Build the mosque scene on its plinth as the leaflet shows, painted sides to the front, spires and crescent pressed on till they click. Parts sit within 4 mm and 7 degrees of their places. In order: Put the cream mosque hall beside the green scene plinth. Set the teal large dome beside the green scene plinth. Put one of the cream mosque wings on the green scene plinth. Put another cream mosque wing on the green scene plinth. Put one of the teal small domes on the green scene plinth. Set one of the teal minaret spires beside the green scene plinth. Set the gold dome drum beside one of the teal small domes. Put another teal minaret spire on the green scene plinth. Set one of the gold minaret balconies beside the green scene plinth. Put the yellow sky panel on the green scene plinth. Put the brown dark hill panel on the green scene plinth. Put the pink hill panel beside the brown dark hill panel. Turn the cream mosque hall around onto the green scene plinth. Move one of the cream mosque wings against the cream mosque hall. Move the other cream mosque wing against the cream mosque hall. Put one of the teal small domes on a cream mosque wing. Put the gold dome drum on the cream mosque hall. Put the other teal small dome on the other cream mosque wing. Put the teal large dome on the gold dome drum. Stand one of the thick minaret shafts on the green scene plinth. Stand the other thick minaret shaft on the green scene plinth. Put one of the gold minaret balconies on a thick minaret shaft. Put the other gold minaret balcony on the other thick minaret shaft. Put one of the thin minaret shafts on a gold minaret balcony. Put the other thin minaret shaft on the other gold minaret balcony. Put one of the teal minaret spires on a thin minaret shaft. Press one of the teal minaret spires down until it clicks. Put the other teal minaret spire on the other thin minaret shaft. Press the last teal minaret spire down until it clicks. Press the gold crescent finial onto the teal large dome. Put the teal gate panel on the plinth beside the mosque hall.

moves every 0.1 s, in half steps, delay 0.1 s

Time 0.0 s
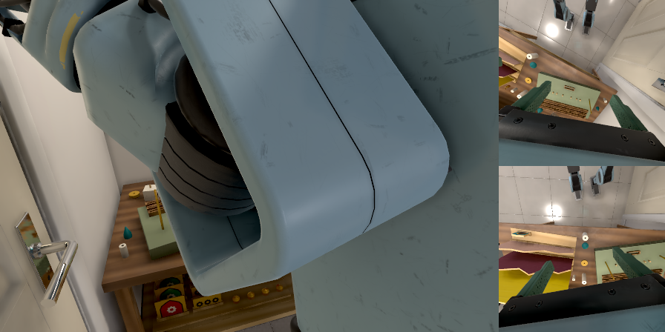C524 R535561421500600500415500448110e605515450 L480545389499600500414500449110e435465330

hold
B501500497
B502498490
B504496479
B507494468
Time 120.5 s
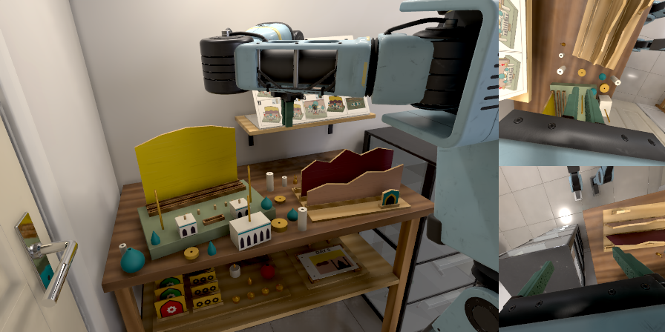C524 R636561467500600500404500472110e712515476 L531567464500600500526500403013e491515398

L599538500500506500500e528510553
L599538500499506498500e532510556
L598538501500508500513e537516557
L595538500500508500500e542518555
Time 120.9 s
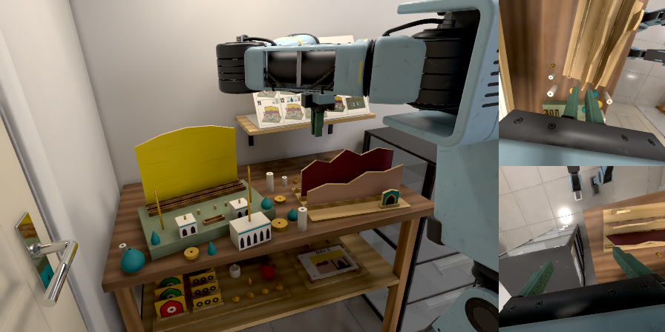C524 R636561467500600500404500472110e712516476 L550574464500600500522500402013e496517407

L583534499
L566526501502504499500
L545520499
L522508500
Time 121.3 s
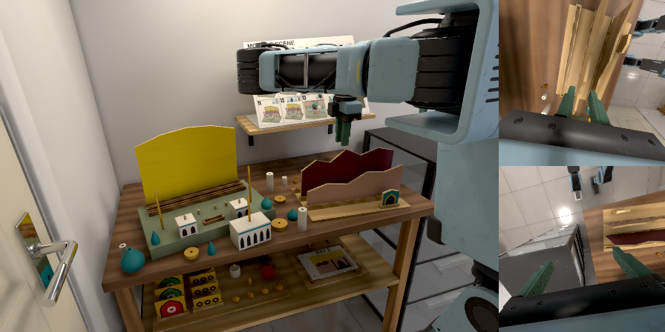C524 R636561467500600500404500472110e712515476 L569582464500600501517501401026e506521419

hold
hold
hold
hold
L498514501497500499500
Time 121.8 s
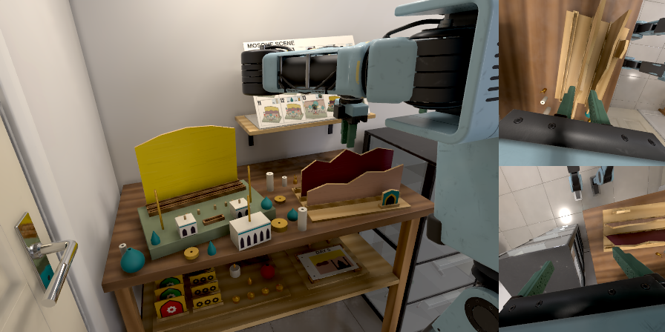C524 R636561467500600500404500472110e712515476 L571582464500600501517501401026e506521420

L496526500
L496528500
L498522501
L500514500
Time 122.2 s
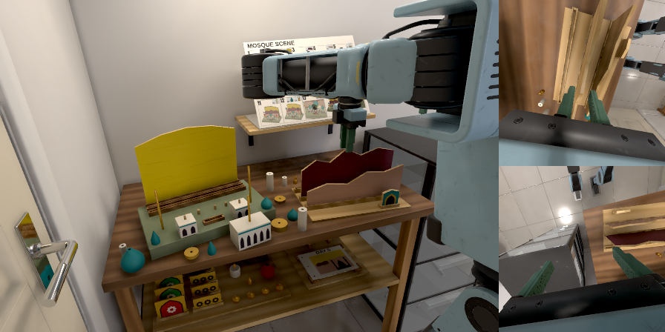C524 R636561467500600500404500472110e712515476 L570587464500600499517499401026e507524419

L502508499
L500504500
hold
hold
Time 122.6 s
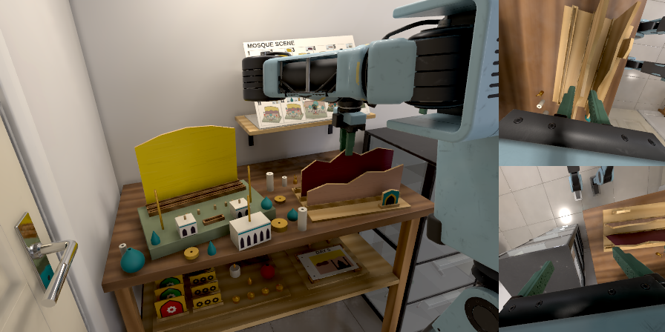C524 R636561467500600500404500472110e712515476 L570589464500600500517499401026e507525420

L500500500500500500474
hold
hold
hold
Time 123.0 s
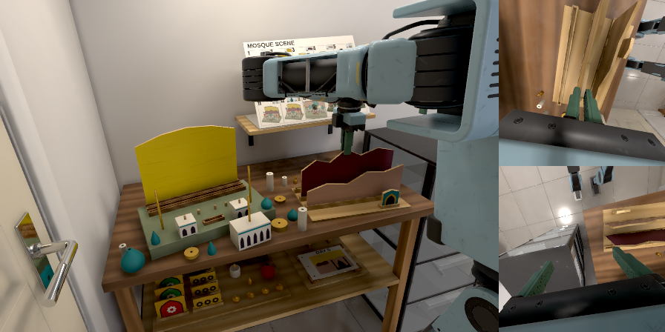C524 R636561467500600500404500472110e712515476 L570589464500600500517500401006e507525419

hold
hold
L500478500
L497454499
L485436497500498500500
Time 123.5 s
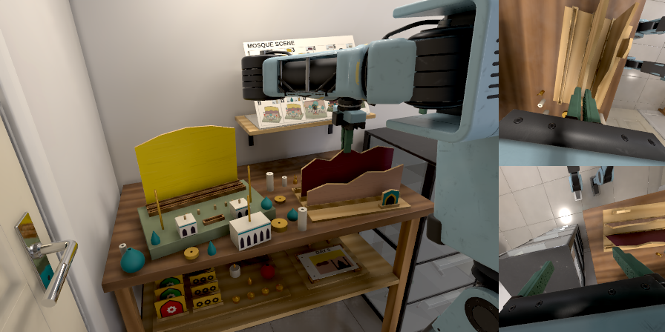C524 R636561467500600500404500472110e712515476 L570584464500600500517500401006e506522419

L467434497500496500500
L440456511500494500500
L419482527500492500500
L404496519502492499500
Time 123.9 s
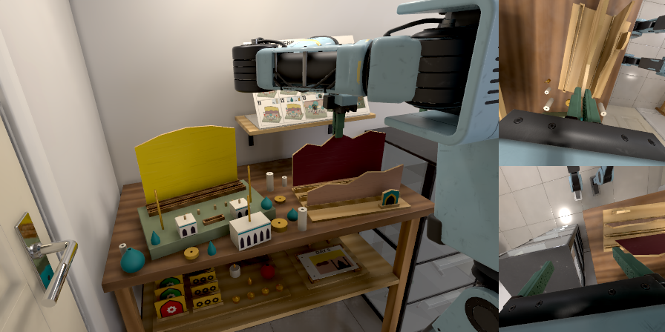C524 R636561467500600500404500472110e712515476 L560575465500600500520500402006e502518415

L398494499502494499500e455492440
L396494487500494500500e457490435
L396494487500494500500e465494437
L395494490502492499500e469496437
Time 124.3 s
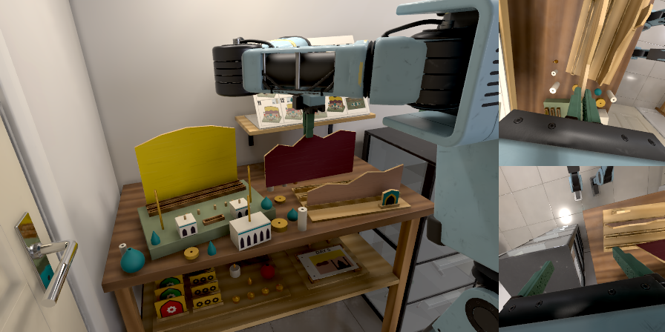C524 R636561467500600500404500472110e712516476 L538574465501600500525500403006e494517403

L394498488500492500500e474498442
L394498488500494500500e477498449
L397494489503494501500
L397494489501492502500
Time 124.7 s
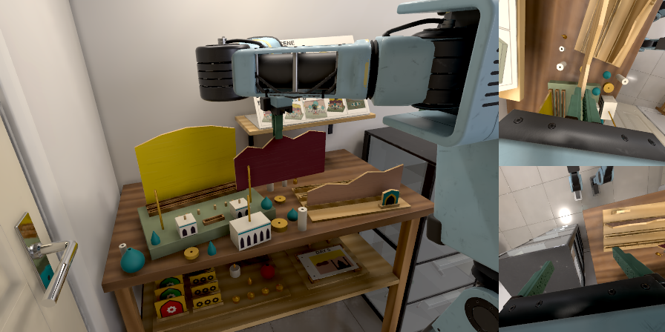C524 R636562467500600500404500472110e712516476 L512573463502600501530501405006e487516388

L397492489500492500500
L396494487500494500500
L394496488502494499500
L394496488503494501500
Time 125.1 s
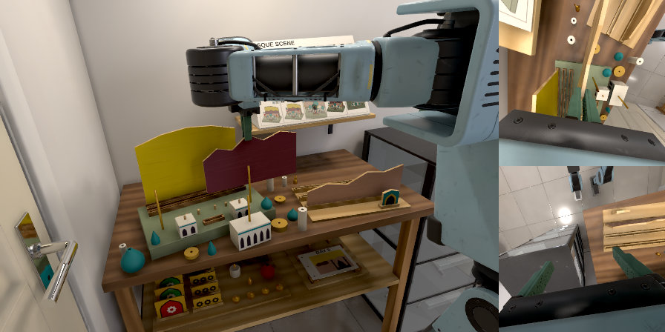C524 R636561467500600500404500472110e712515476 L492572460502600502535501406006e485516383

L397496489501494502500
L397494489500492500500
L397494489500492500500
L400498490501494502500e503492514
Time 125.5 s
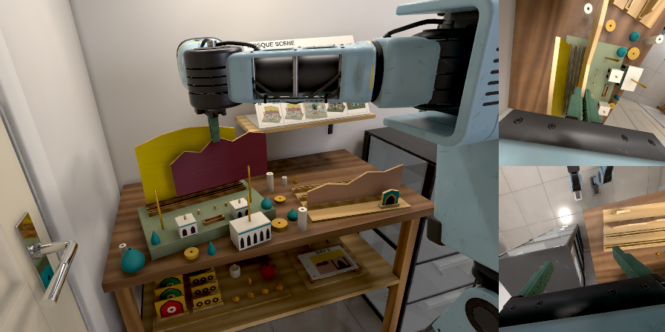C524 R636561467500600500404500472110e712515476 L467571457502600502540501409006e485517381

L409502491501494502500
L433512492
L460524496501498502500
L481518499
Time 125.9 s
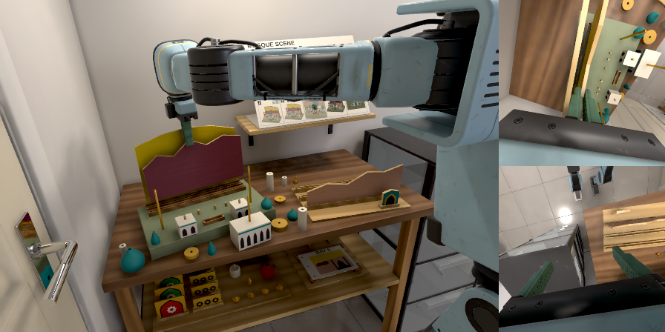C524 R636561467500600500404500472110e712515476 L452574456502600503543502410006e486517385

hold
hold
hold
L499500503
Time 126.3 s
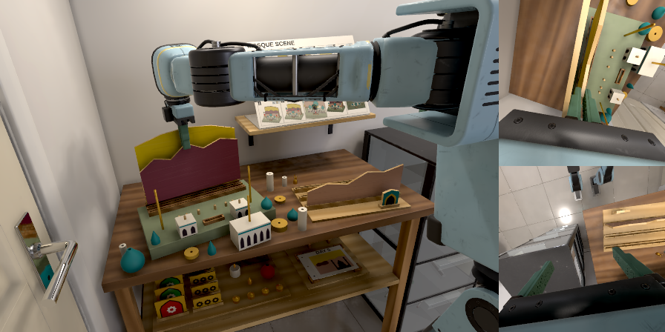C524 R636561467500600500404500472110e712515476 L451575456501600503543502410006e486517385

L498500505
hold
L500498504
L499498503
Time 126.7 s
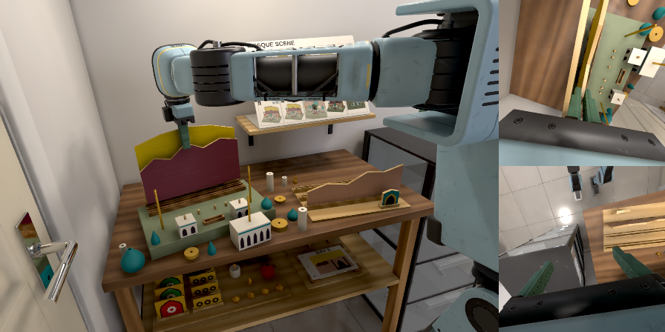C524 R636561467500600500404500472110e712515476 L451575456501600503543502410006e486517386

L499500503
L496500502
hold
L499498503
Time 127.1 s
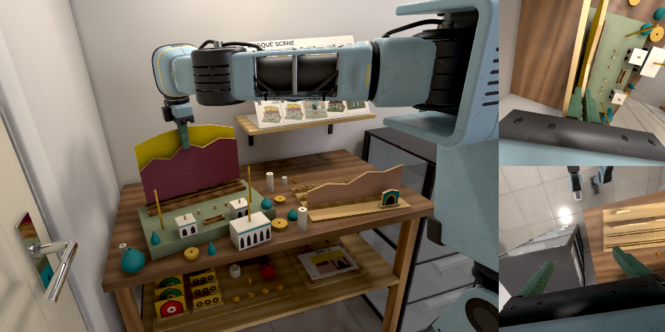C524 R636561467500600500404500472110e712515476 L450575457501600503543502410006e486517387

L500498504
hold
L499500503
L499500503
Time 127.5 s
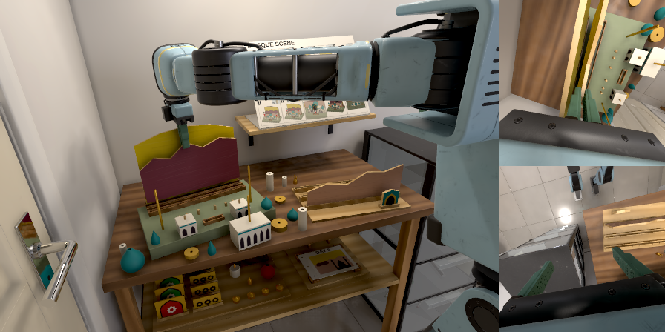C524 R636561467500600500404500472110e712515476 L450575458501600503543502410006e487517388

L499500503
hold
hold
hold
L501500497
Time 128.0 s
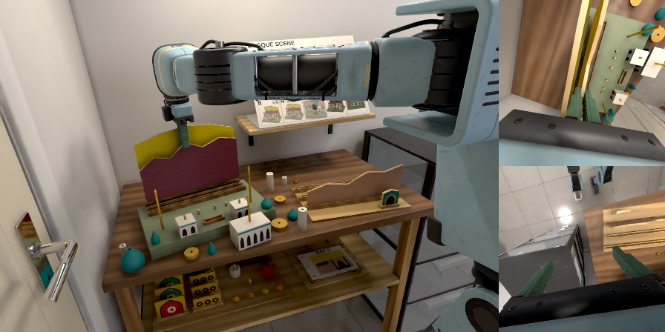C524 R636561467500600500404500472110e712515476 L450575458501600503543502410006e487517388

L504504495
L505506493
L505506493
L506506495
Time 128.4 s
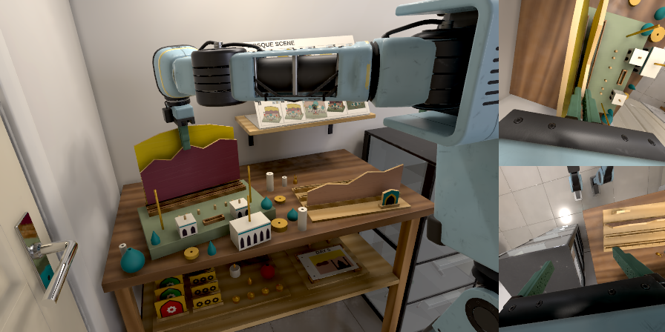C524 R636561467500600500404500472110e712515476 L451576457501600503543502410006e486518386

L503508496
L501508497
L500508500
L500508500
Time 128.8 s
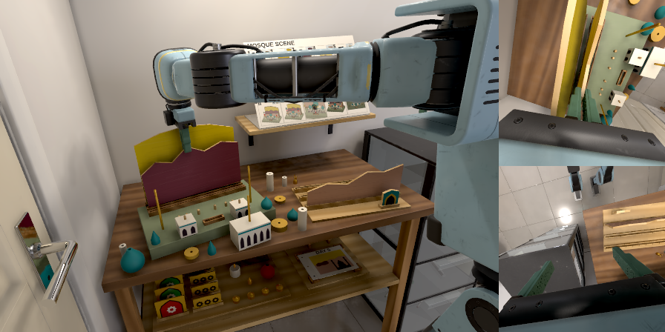C524 R636561467500600500404500472110e712515476 L451578456501600503543502410006e486518385

L497506499
L495502498
L495500498
L499502498
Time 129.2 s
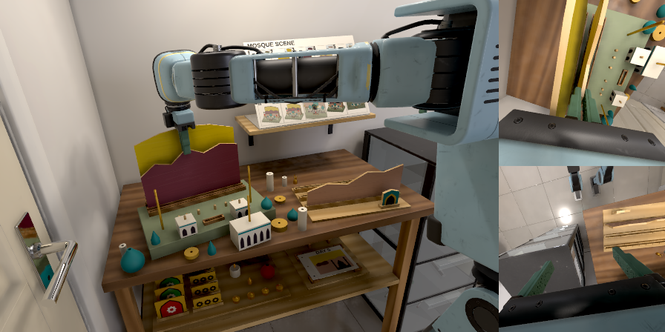C524 R636561467500600500404500472110e712515476 L451579456502600503543502410006e486519386

L499506498
L499508498
L500508500
L503508501498500501500
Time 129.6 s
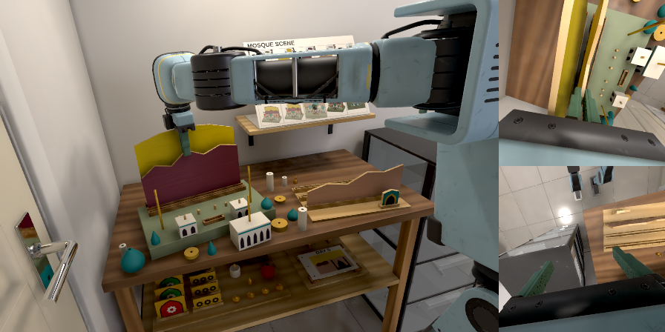C524 R636561467500600500404500472110e712515476 L451580456502600503543502410006e486519386

L505508502497500504500
L505508502
L503504501498500501500
hold
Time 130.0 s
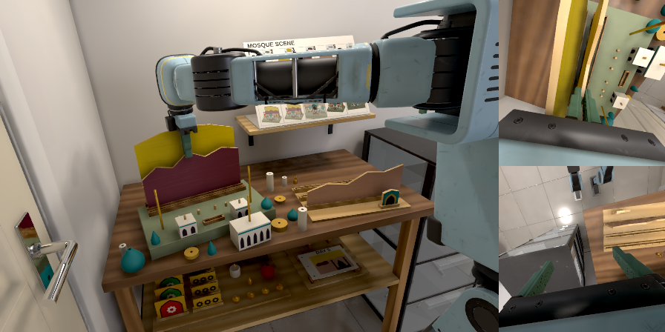C524 R636561467500600500404500472110e712515476 L451582456499600502543502410006e486520386

hold
L502502499500500500510
L502502499500500500507
L500500500
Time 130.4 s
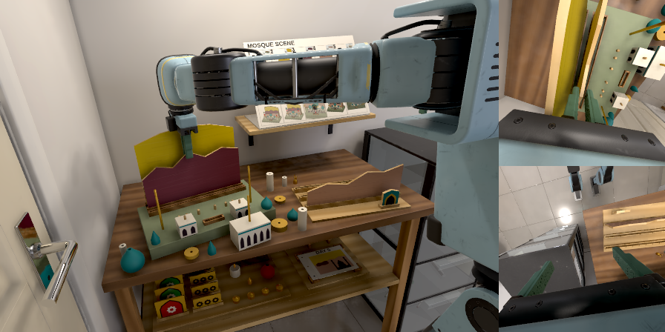C524 R636561467500600500404500472110e712515476 L452582456499600502543502410016e486520386

hold
L500496500
L500474500
L503446501
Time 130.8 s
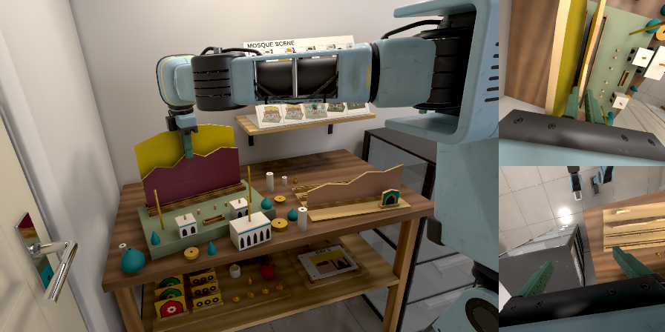C524 R636561467500600500404500472110e712516476 L452580456499600502543502410013e486519386

L518424500500502500500
L538418498499504498500
L567438499499506498500
L591468497500506500500
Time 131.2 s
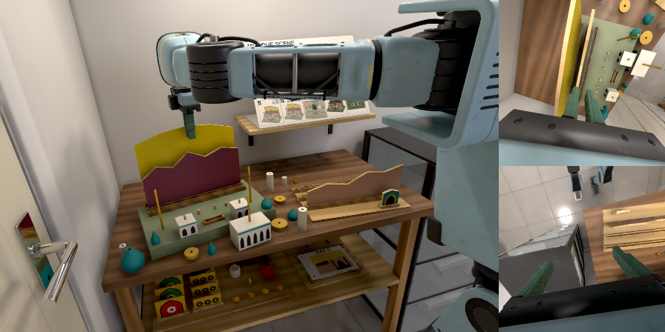C524 R636561467500600500404500472110e712515476 L460564456500600502541502409013e485514382

L602496496500506500500
L605514497499506498500
L605526497497506499500e499500489
L605530497499506498500
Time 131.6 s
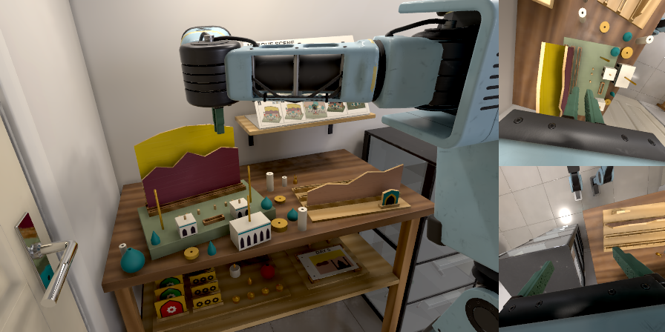C524 R636561467500600500404500472110e712515476 L482566455499600502537502407013e484514377

L603528498499506498500
L604532495499506498500
L603530498499506498500
L603530498499506498500
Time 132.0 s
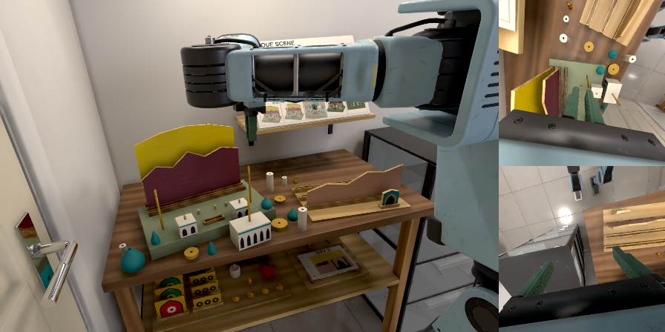C524 R636561467500600500404500472110e712515476 L504572455499600501532501405013e484516379

L603528498499506498500
L602528496499506498500e509506538
L602528496499506498500e512504544
L600528497499506498500
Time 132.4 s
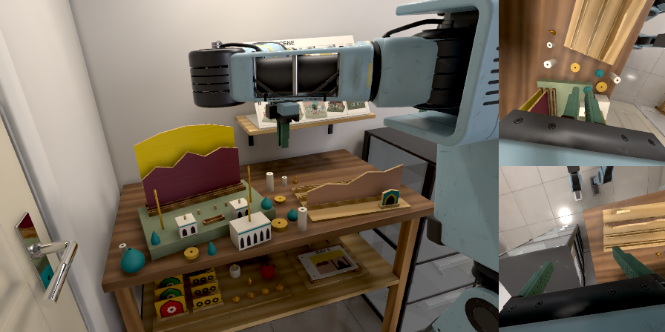C524 R636562467500600500404500472110e712516476 L526578454500600501528501404013e486518387

L600528497500506500500
L602532496500506500500
L602530496499506498500
L600528497499506498500
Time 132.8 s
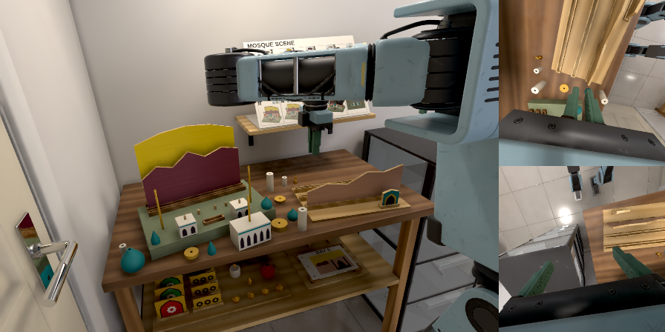C524 R636561467500600500404500472110e712516476 L548585453500600500524500403013e492522400

L602528496500506500500e544516570
L601528499500506500513e551516570
L598526498500506500500e555520566
L591526497499506498500e556524559
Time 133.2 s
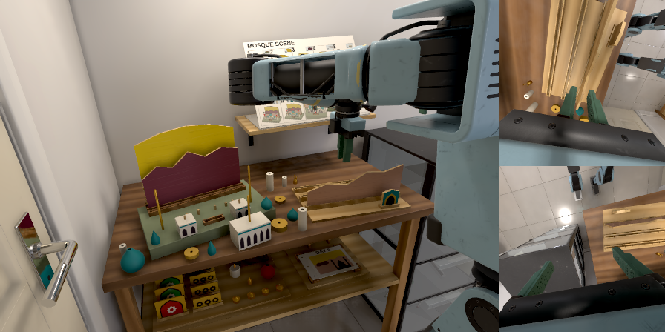C524 R636561467500600500404500472110e712515476 L570591453500600500519500402026e503526415

L575522497e548520547
L555518498500504500500
L531508499
hold
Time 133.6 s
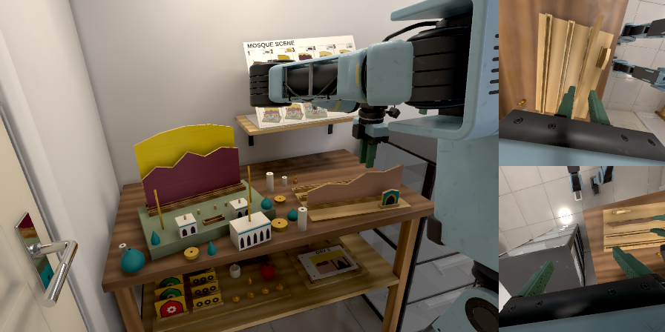C524 R636561467500600500404500472110e712515476 L583594452500600500517500401026e511529423

hold
hold
hold
L500522500
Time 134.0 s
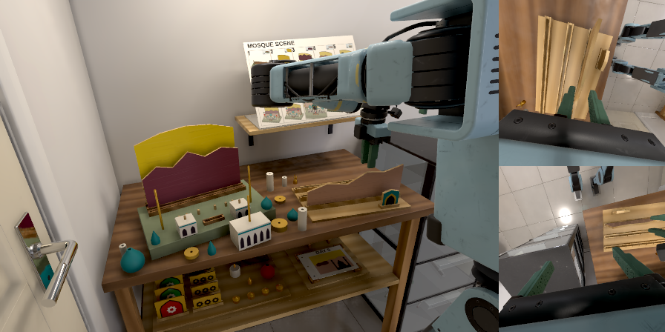C524 R636561467500600500404500472110e712515476 L583594452500600500517500401026e511529423

L498542501
L498544501
L501530502
L500520500
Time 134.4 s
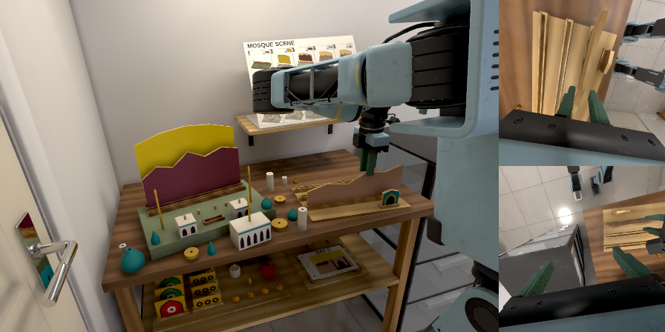C524 R636561467500600500404500472110e712515476 L583603452500600500517500401026e512534423

L500510500
L500504500
hold
hold
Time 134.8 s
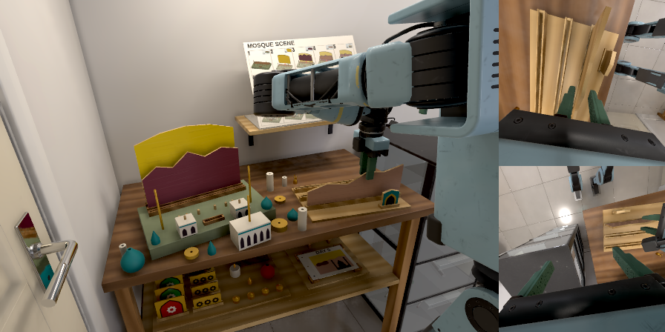C524 R636561467500600500404500472110e712515476 L583604452500600500517500401026e512534423

L500500500499500498474
hold
L498500501500500500500
L500500500
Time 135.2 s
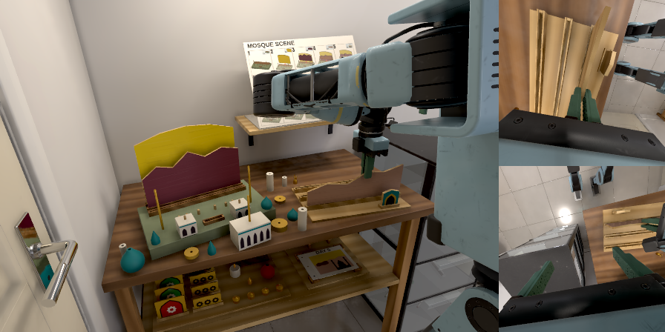C524 R636561467500600500404500472110e712515476 L583604452501600499517499401006e512535423

hold
hold
L500478500
L496454500
L473434501500498500500
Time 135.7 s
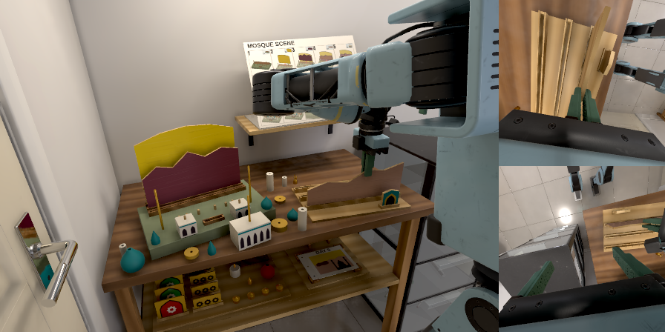C524 R636561467500600500404500472110e712515476 L583601452501600500517500401006e512534423

L448426500502496499500
L428426502503494501500
L420430502501494502500
L417432501500494500500
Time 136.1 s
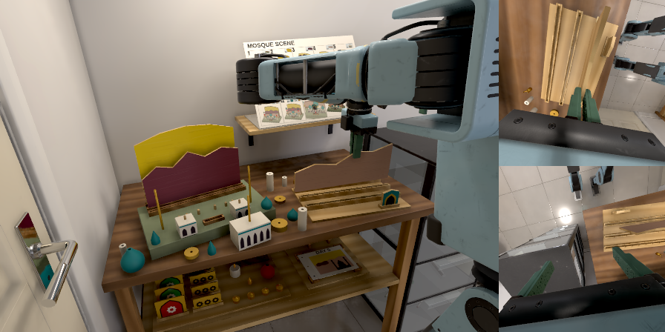C524 R636561467500600500404500472110e712515476 L568584452500600501520501402006e501523413

L417432501500494500500e454458438
L415434502500494500500e459460440
L416434504503492501500e466466439
L415436502
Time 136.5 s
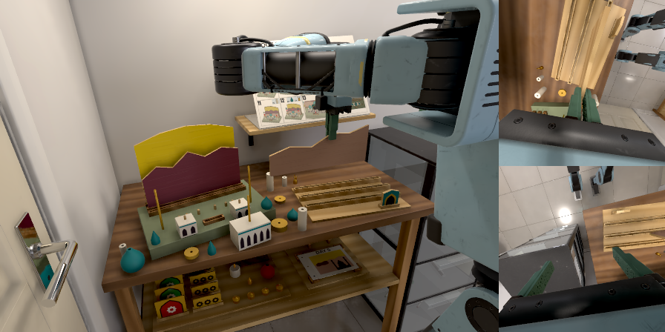C524 R636562467500600500404500472110e712516476 L550569453501600502525502403006e492515400

L413436503501494502500
L408448501500492500500
L402458502
L396476500503494501500
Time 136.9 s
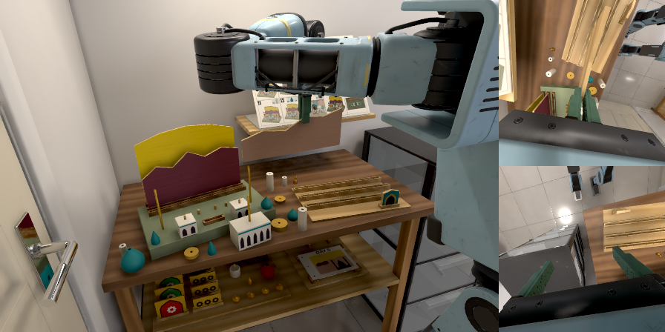C524 R636561467500600500404500472110e712515476 L533558453501600503529502404006e488512390

L394494501503492501500
L394512501501494502500
L399528501501494502500
L403542501501494502500e493508470
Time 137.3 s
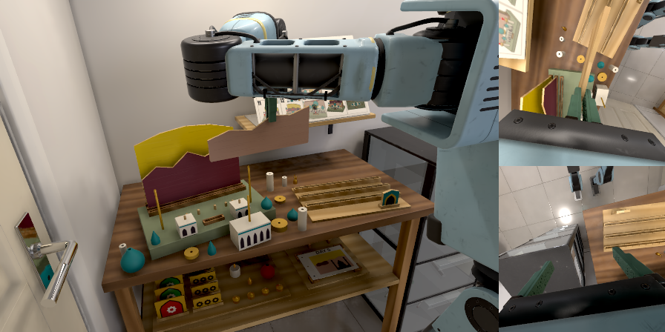C524 R636561467500600500404500472110e712515476 L507559453501600504534504406006e484514377

L405550500503494501500e495508473
L408554501503494501500
L408556501503492501500
L408560501
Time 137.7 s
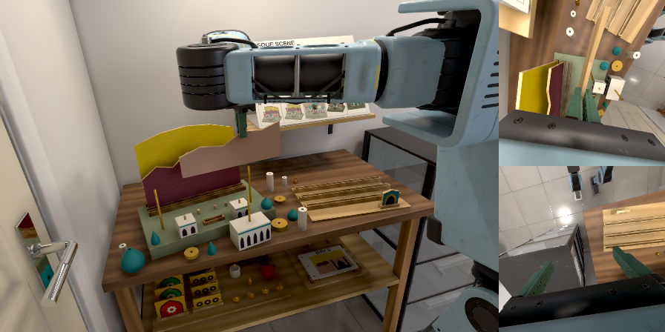C524 R636561467500600500404500472110e712515476 L487571454501600505538505408006e483516373

L411558502501494502500
L415556502503494501500
L424556502503494501500
L445552499
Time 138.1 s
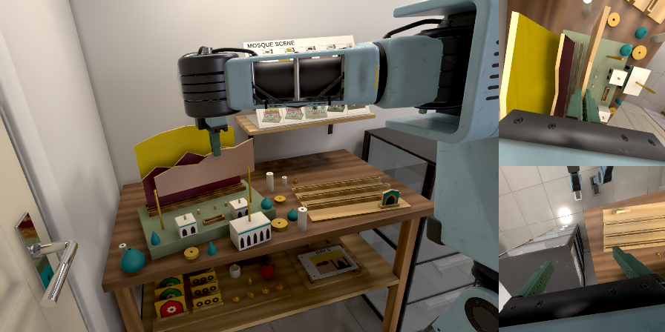C524 R636561467500600500404500472110e712515476 L468583454501600506542506410006e484520374

L470544502501496502500
L488526502
hold
hold
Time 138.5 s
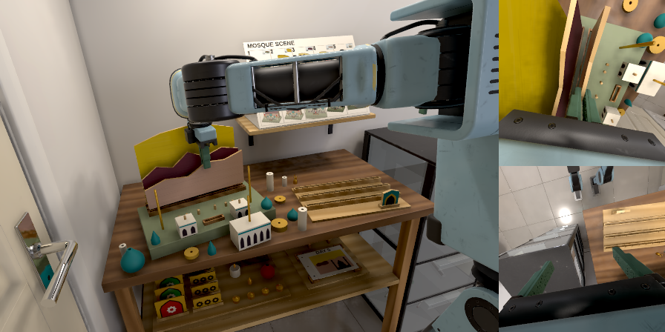C524 R636561467500600500404500472110e712515476 L464590454500600507544506410006e484522376

hold
hold
L502502504
L501504506
L501506506
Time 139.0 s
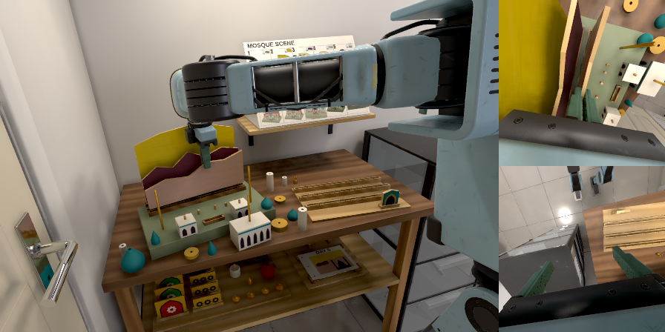C524 R636561467500600500404500472110e712515476 L464590454500600507544506410006e484522376

L501506506
L500508504
L500510500
L499510498
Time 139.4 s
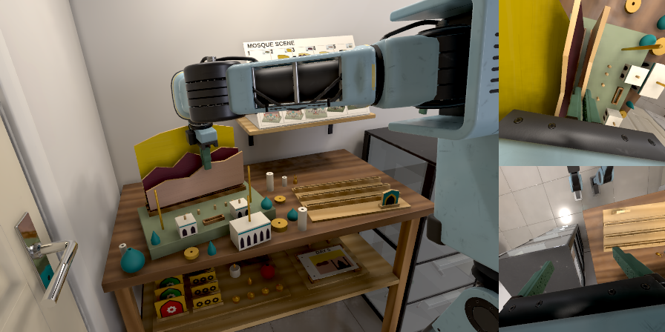C524 R636561467500600500404500472110e712515476 L464592455500600507544506410006e484523378

L499508498
L497506499
L495502498
L495500498
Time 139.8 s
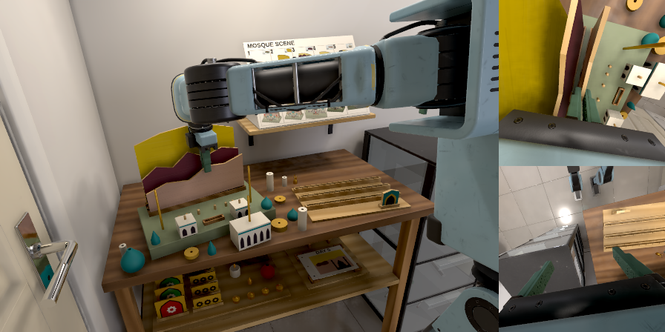C524 R636561467500600500404500472110e712515476 L464593455500600507544506410006e485523378

L497502499
L499506498
L499508498
L500510500499500503500
